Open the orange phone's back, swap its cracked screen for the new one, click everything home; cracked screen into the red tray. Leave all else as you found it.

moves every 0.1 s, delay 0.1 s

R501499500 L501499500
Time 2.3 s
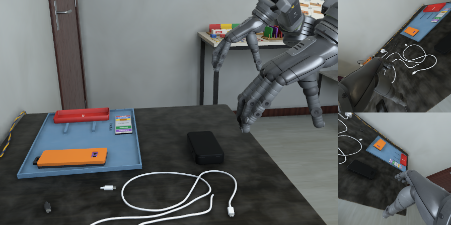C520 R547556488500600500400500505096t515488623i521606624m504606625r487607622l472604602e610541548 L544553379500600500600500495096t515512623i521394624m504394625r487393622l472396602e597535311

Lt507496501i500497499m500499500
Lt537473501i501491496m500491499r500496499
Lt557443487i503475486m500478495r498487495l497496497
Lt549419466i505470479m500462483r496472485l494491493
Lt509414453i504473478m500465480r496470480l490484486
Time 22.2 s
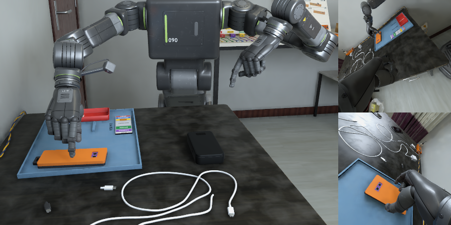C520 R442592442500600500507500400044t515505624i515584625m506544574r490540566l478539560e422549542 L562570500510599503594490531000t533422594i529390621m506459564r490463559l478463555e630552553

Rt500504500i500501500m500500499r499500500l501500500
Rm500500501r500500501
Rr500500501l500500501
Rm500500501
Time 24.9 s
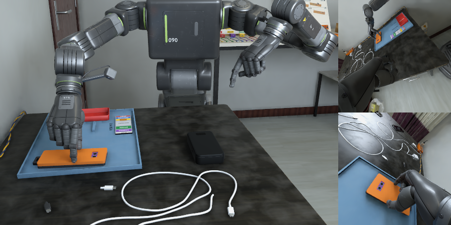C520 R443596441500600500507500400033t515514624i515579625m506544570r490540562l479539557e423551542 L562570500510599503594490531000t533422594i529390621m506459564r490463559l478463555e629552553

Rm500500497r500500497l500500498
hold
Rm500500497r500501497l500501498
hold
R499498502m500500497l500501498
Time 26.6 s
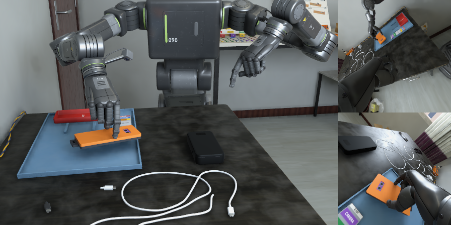C520 R464588459500600500548500412033t515514624i515579625m506545562r490542556l478542551e414552547 L562570500510599503594489531000t533422594i529390621m506459564r490463559l478463555e630552553

R534499528500480499500
R534499529500480500500e502502499
R534498529500480500500
R534498528500480500500
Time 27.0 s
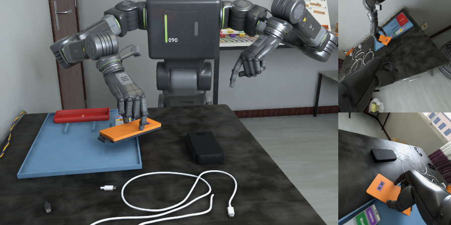C520 R477589470500600500570500429033t515514624i515579625m506545562r490542556l478542551e414555548 L562570500510599503594489531000t533422594i529390621m506459564r490463559l478463555e630552553

R534499528501480499500
R535499528501480500500
R534498528500481500500
R534498528500480500500
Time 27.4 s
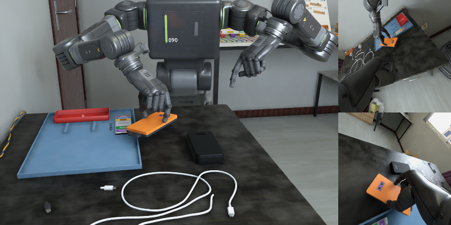C520 R491589481500600500587500451033t515514624i515579625m506545562r490542556l478542551e417556547 L562570500510599503594490531000t533422594i529390621m506459564r490463559l478463555e630552553

R533498528500480500500
R534499528500480500500
R534498528500481499500
R533499528500481499500
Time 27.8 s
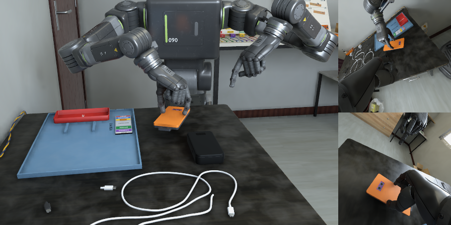C520 R505588493500600500597500477033t515514624i515579625m506545562r490542556l478542551e423558544 L562570500510599503594490531000t533422594i529390621m506459564r490463559l478463555e629552553

R533498528500480500500e521500490
R531503526500481500500e521501491
R526510521500485500500
R517518515501490500500
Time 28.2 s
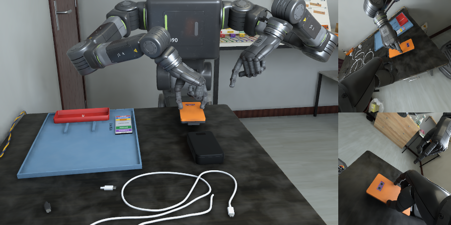C520 R518589504500600500600500504033t515514624i515579625m506545562r490542556l478542551e431558541 L562570500510599503594490531000t533422594i529390621m506459564r490463559l478463555e629552553

R507522508500495500500
R501518503
R499509501
hold
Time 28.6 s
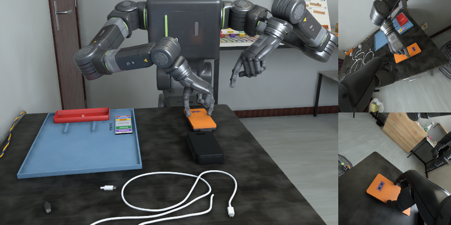C520 R523597508500600500599500513033t515514624i515579625m506545562r490542556l478542551e435563541 L562570500510599503594490531000t533422594i529390621m506459564r490463559l478463555e629552553

hold
hold
R499502500t502526494i503474494m500500501r500501501l500500501
Rt501514498i501487498m500499505r500499504l500500503
Rt500499500i500502500m500498508r500498508l501498506
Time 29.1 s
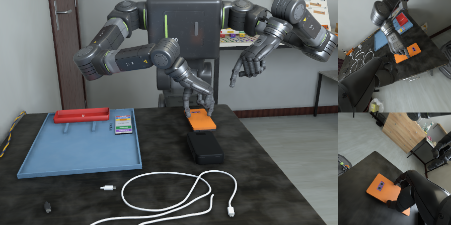C520 R523597507500600500599500513033t515514624i515579625m506545563r490542556l478542551e435563541 L562570500510599503594490531000t533422594i529390621m506459564r490463559l478463555e629552553

R498502501t500494500i500507500m500500506r500499506l501498505
Rt500493500i500509500m500500506r500500503
Rt499492500i499510500m500500505r500500502l500500502
Rt499493500i499507500r500500502
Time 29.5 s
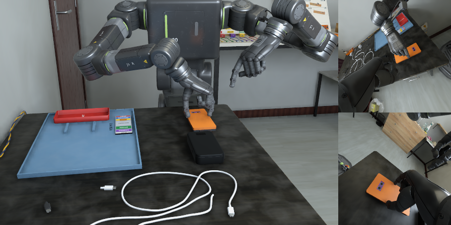C520 R523597507500600500599500513037t515511624i515583625m506544571r490541563l478540557e435563541 L562570500510599503594490531000t533422594i529390621m506459564r490463559l478463555e629553553

Rt500494500i500501500r500500502l500500502
Rt500495500i501498500
Ri500497500
Ri500498500l501499501
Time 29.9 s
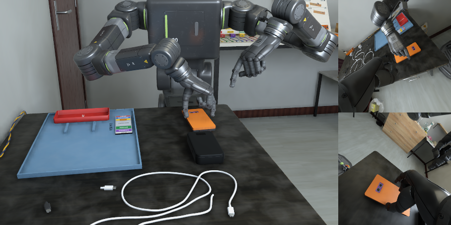C520 R523597507500600500599500513044t515506624i515588625m506543574r490541565l478540559e435563541 L562570500510599503594490531000t533422594i529390621m506459564r490463559l478463555e629553553

hold
hold
R493493498t500491499i500506500
R485486495t500489499i500507500 L498500500
R471486488500500499500t500493500 L492508494503501501500
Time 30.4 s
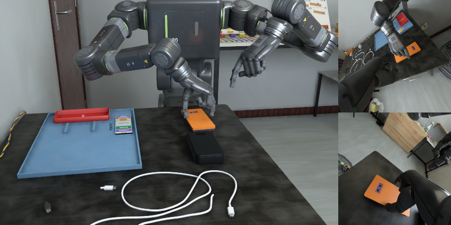C520 R522597507500600500599500513047t515504624i515588625m506543574r490541566l479539560e434562541 L562570500510599503594490531000t533422594i529390621m506459564r490463559l478463555e629553553

R461492481500499499500t500500501 L483517487507503502500
R460498471500498500500t500504501 L475528480512505503500
R470499464499498500500 L470534475514506503500
R494499463493498499500 L468538473515506503500
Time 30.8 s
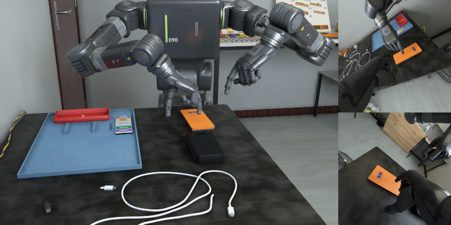C520 R509593499500600500599500514055t515498625i515593625m506543574r490541566l479539560e429560542 L556576495507599512596490527000t533422594i529390621m506459564r490463559l478463555e623556547

R517499470484498498500e515495492 L468536474514506503500
R535500487473499497500 L473530478512505503500
R541500503467499496500 L479523484509503502500
R536500511471499495500 L488512492504502501500
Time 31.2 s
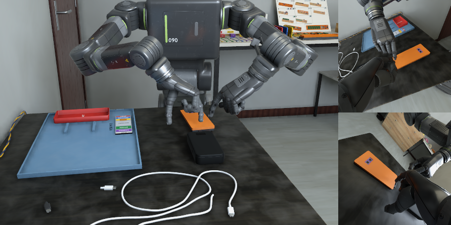C520 R513594486503598481599500517053t515500625i515593625m506543574r490541566l479539560e433559540 L544591485504595532598490516000t533422594i529390621m506459564r490463559l478463555e604560536

R526499510478499496500
R514500506488499497500
hold
hold
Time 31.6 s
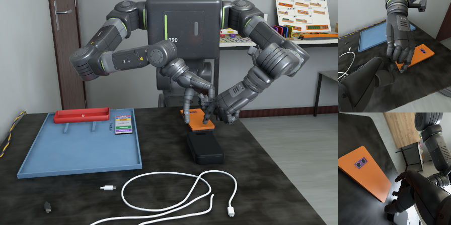C520 R525594489509587451598500518053t515500625i515593625m506543574r490541566l479539560e431564543 L541594483504593535599490514000t533422594i529390622m506459564r490463559l478463555e598560534

hold
hold
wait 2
R498502502 L498504502500499500500
R496504503 L497509502
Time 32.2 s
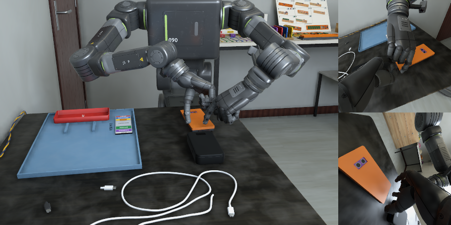C520 R525594488510587451598500518053t515500625i515593625m506543574r490541566l479539560e431564543 L541594483504594535598490514000t533422594i529390622m506459564r490463559l478463555e598560534

R497506503 L497512502500499500500
R498505501 L499510501
R499505501500500501500 L501509501
R499505501 L502509502
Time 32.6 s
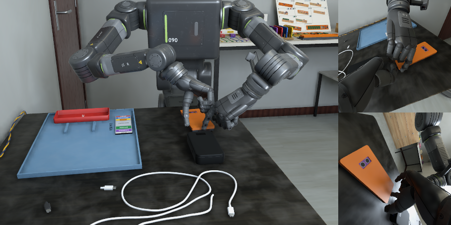C520 R524596489510587451598500518053t515500625i515593625m506543574r490541566l479539560e430565544 L541599483504593535598490516000t533422594i529390622m506459564r490463559l478463555e598562535

R500505501 L503510502
R500505500 L504514503i499501500
R500505500 L504517503
R499505500 L504519503i497505502
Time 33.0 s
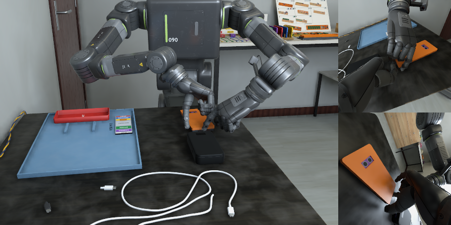C520 R524599489509587451598500519053t515500625i515593625m506543574r490541566l479539560e431566544 L542601483500594535598494516000t533422594i532385619m506459564r490463559l478463555e599563536

L502518504i495508503
Li494511505
Li494513506
Rt501504500i500494500 Li493514506
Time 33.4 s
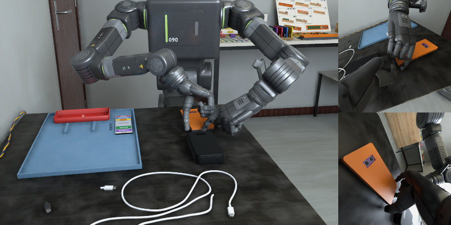C520 R524600489509587451598501519053t515500625i515593625m506543574r490541566l479539560e431567545 L543603483497594535599497517000t533422594i535382617m506459564r490463559l478463555e599565536

Rt501510500i500488500 Li492515507
Rt500510500i500488500 L500513505i492516507
Rt500499500i500499500 Li491517507
Rt500514500i501485500m500500498r500500499l500500499 Li490518507
Rt502531496i503468495m500500497r500500497l500500497 Li490519507
Rt503544491i505457489m500500497l501500497 Li489520507
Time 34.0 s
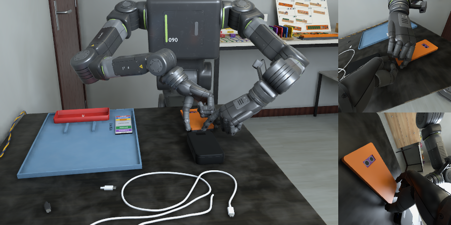C520 R524600489509587451598500518045t515505625i515586625m506543574r490541566l479539560e431567545 L542603483496594535599498517000t533422594i534383618m506459564r490463559l478463555e599565537

Rm500500497r500500497 Li489521508
Rt502543490i503456487m500500497r500500497l501501497 Li488522508
R500499502i502456487m500500497 Li488523507
R500497501t503543490m500500497r500500497l500500498 Li488521507
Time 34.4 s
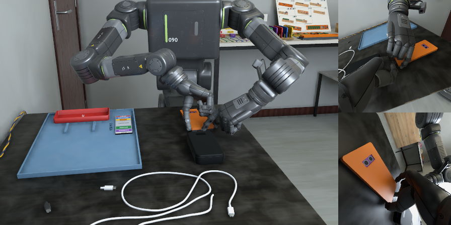C520 R524600489509587451598500518042t515507625i514585625m506543570r490541562l479539556e431567545 L542602483496594535599498516000t533422594i533384619m506459564r490463559l478463555e599565536

R500495500m500500497r500501497l500500498 Li488522507
R500494500 Li488523507
R500493501m500500497r500501498l500501498 Li488524507
R500493501
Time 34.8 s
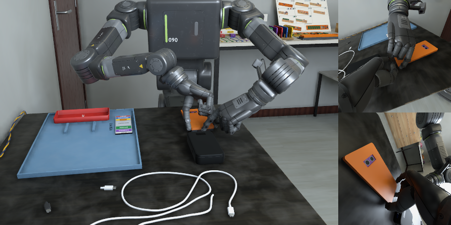C520 R524600489508587451598501518042t516507625i515585625m506543566r490541558l479540553e431567545 L542602483496594535599499516000t533422594i531385619m506459564r490463559l478463555e599565536

R499496501t502543490m500501498r500501498 Li488525506
R499497499
R499496499m500501499l500501499 Li489526506
Li490528506
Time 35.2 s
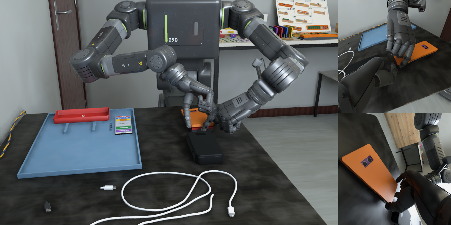C520 R524597489509587451598500518043t516507625i514585625m506544564r490542557l479541552e431566544 L541602483496594534599499515000t533422594i529386620m506459564r490463559l478463555e599565536

R500498500 Li490528506
Li490529506
Li490530506
hold
Li490531506
hold
R500500499 Li490532506
hold
R501500499 Li490533506
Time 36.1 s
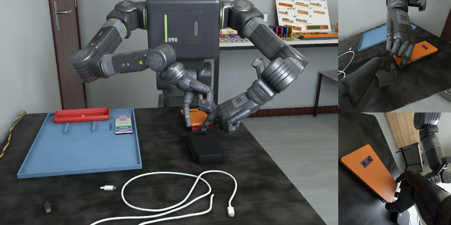C520 R524597489509587451598500518043t515507625i514585625m506545563r490542556l478541551e431566544 L541602483495594534599499515000t533422594i529387620m506459564r490463559l478463555e599565536

R501500499
Li490534505
hold
R500500500t501541491i505459489r499501500 L506517503
R500503500t500537493i504462491 L506515503
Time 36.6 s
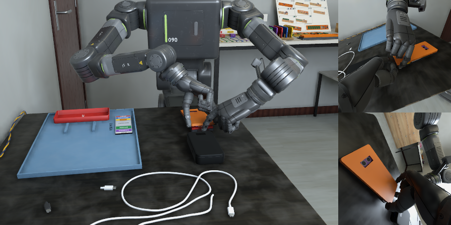C520 R524597489509587451598500518043t515507625i514585625m506545563r490542556l478541551e431566544 L541601483495594534599499516000t533422594i529389621m506459564r490463559l478463555e599565536

R500506500t500534495i504465493 L505513503i490532505
R500506500t500532495i504467494 L504510502
R500505500t500524498i503476497 L504509502
Rt500508500i500491500 L505510502
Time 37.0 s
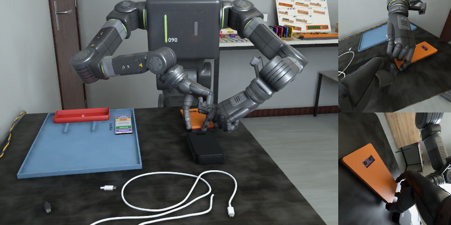C520 R524599489509587451598500518043t514507625i515585625m506545563r489543556l478541551e431567544 L540601483497594535599498515000t533422594i527393622m506459564r490463559l478463555e598564536

Rt501499500i499500500 Li493527504
Rt501499500i500501500
Rt501499500i500501500 Li494525504
Rt500498500i500501500
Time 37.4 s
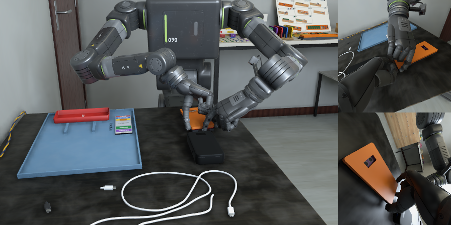C520 R524599489509587451598500519047t514504624i514588625m506545563r489543556l478541551e431567545 L540600483498594535599497515000t533422594i526394623m506459564r490463559l478463555e598564536

Rt500495500i500504500m500500502r500499501l500499501 Li494524504
Rt501495500i501507500m500499506r500500503l501498503
Rt501497500i501505500m500498507r500498506l501498505 Li494523504
Ri501502500m500499507r500499503 Li495523503
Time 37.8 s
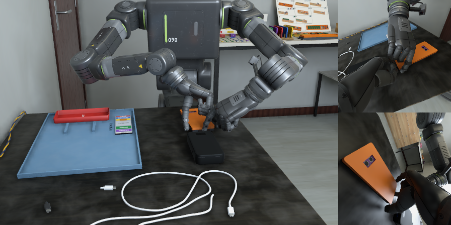C520 R524599489509587451598500518054t515500624i514593625m506544567r490542558l478540553e431567545 L540600483498594535599496515000t533422594i527393623m506459564r490463559l478463555e598564536

R501499501i501499500m500500505r501497504 Li495522503
R500499506505500501500t500501500r501498503l500500502 L506511503
R498498512512500502500m500501502r500499503 L505510503i495520504
R497497518518500503500l500500502 L505509503
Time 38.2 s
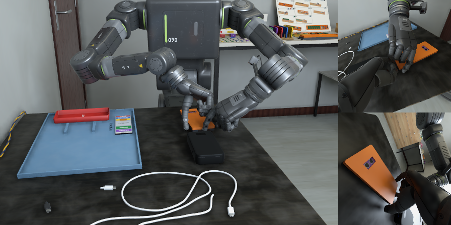C520 R523600490508589455598500518053t515500625i515593625m506543573r491539564l478539557e431567544 L540600483498594535599496516000t533422594i527394623m506459564r490463559l478463555e598564536

R497497523522499504500m500500501r500501502 L504508503i495519503
R497498525524500504500l501500502 L504507503i495518503
R497499523523500504500 L503507502i496517503
R497499518519500503500 L503506502
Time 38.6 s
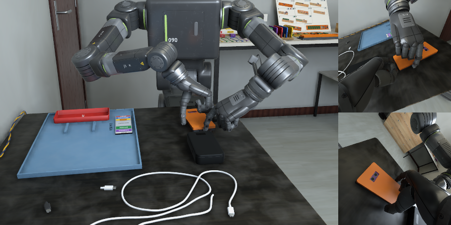C520 R522599500503599483598500519053t515501625i515593625m506543574r490540566l479539559e433564542 L540600483499594535599495516000t533422594i527396623m506459564r490463559l478463555e598564536

R498499514514500502500t500502500i500497500 L503505502i496515503
Rt500508500i500491500 Li496514503
R499500503503500501500t500511500i500487500
Rt500511500i499500500 Li497512502
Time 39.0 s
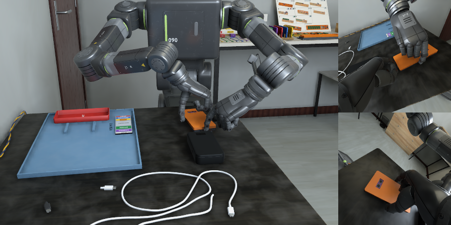C520 R521599505500600500598500519046t515505625i515588625m506543574r490540566l479539559e435564541 L540600483500594535599494516000t533422594i527398624m506459564r490463559l478463555e598563535

Rt500504500i500494500m500500499 Li497511502
R500499501t501513500i501482500m500500497r500500497l500500498 Li497510502
Rt501522498i502471497 Li497509502
Rt501524498m500500497r500500497l501500497 Li497508502
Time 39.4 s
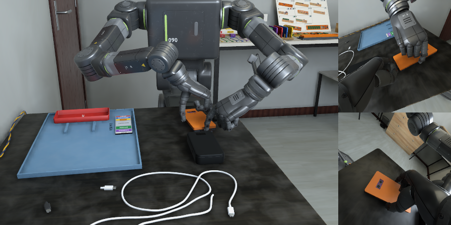C520 R521599506500600500598500519043t515507625i515587625m506544572r490540564l479539558e435563541 L540600483500594535599494516000t533422594i527398624m506459564r490463559l478463555e598563535

Rt502526497i502472496m500500497r500500497 Li498507502
R499498500m500500497l501500497e499496499 Li498506502
R499495500m500500497r500500497 Li498505502
R499491500m500500497r499500497l500500498 L501505503
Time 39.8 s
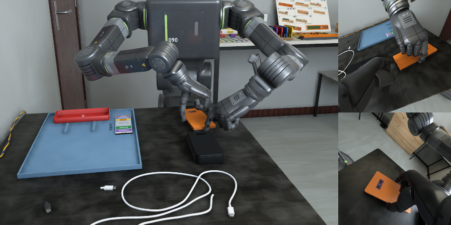C520 R521599506500600500598500519043t514507625i514586625m506544569r491540561l480539555e435563541 L541600483500594535599494516000t533422594i528396624m506459564r490463559l478463555e598563535

R500489501m500500497l500500498 Li498505501
R500488501m500500497r500501498l500501498 L500504503i498504501
R499490501 Li498503500
R499494500t502527497m500501498r500501498l500501499 Li498502500
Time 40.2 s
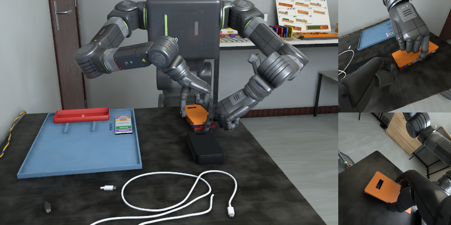C520 R521595506500600500598500519043t515507625i514586625m506544565r490540558l479540553e435561540 L541600483501594535598493516000t533422594i528396624m506459564r490463559l478463555e598563535

R500497500 Li499501500
L500503502i499499500
R500499501m500501499r499501499l500501499 Li499498499
Li499497499
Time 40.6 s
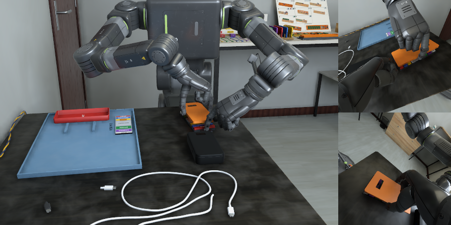C520 R521594505500600500598500519043t515507625i514586625m506545563r490541557l478541552e435560540 L541600483501594535598492516000t533422594i528395623m506459564r490463559l478463555e598563535

Li499497499
Rr500502499 Li500496499
hold
Li500497499
Li499498499
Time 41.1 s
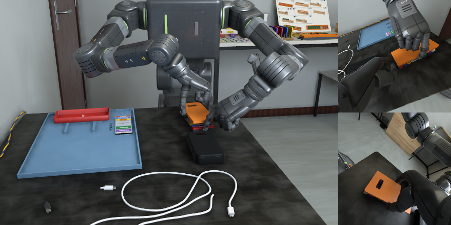C520 R521594505500600500598500519044t515507625i514586625m506545563r490543556l478542551e435560540 L541600483502594535598492516000t533422594i529391622m506459564r490463559l478463555e598563535

hold
R498499502
hold
hold
Li499500501
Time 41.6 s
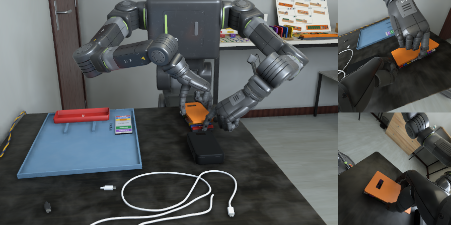C520 R520594506500600500598500519044t515507625i514586625m506545563r490543555l478542551e435560540 L541600483502594535598492516000t533422594i529389621m506459564r490463559l478463555e598563535

Rt500527497
hold
R494498501 L499498502
R484495500500501500500 L498492502i499499500
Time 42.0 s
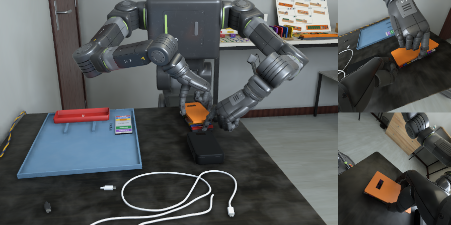C520 R520594506500600500598500519044t514507625i514586625m506545563r490543555l478542551e435560540 L541600483502594535598492516000t533422594i529389621m506459564r490463559l478463555e598563535

R470494498499502500500 L497486501
R458495497499502500500 L498483501i500501500
R453501497499502500500 L498486505499497499500i501500500
R456509498500502500500 L497492512498491497500i501501500e517501507
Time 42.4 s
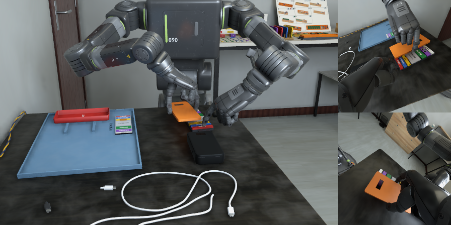C520 R507592504500600499599501517044t514507625i514586625m506545563r490543555l478542551e427560543 L540595483503594535598490516000t533422594i528389622m506459564r490463559l478463555e598561534

R469516499 L495496519496484496500i500501500
R484520500 L494497526493478495500
R497516500e498504503 L493496529492475494500
L491496532492474494500
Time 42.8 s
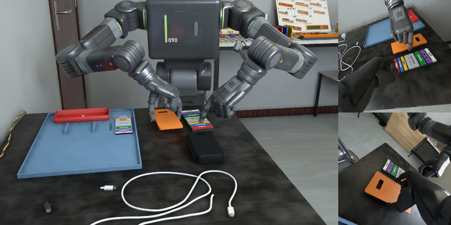C520 R497599503500600499599500515044t514507625i514586625m506545563r490543555l478542551e418563549 L538594491502596529591486540000t533422594i529390622m506459564r490463559l478463555e608563540

R500501500499500501500 L490497532492473494500
L490497532492473494500
L490496532492473494500
L490496531493474495500
